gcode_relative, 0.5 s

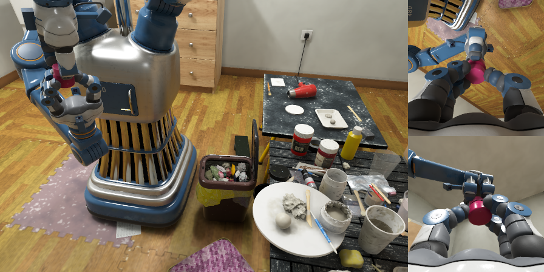R 529 121 536, 19 13 97, 57 -82 0, 19, tips 0 -20 113, 19 19 115, -20 24 117. L 540 130 579, -14 -24 -96, 71 65 -26, 19, tips 0 23 115, 15 -17 116, -16 -20 116. Camera 984 480 777, -80 -14 -59, -18 98 1

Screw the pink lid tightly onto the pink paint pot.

T1 G91 G1 X0.0 Y0.0 Z0.0 A0.0 B0.0 C0.0 S3.9
T2 G91 G1 X1.7 Y-0.8 Z0.2 A-1.7 B-6.0 C-26.8 S3.8
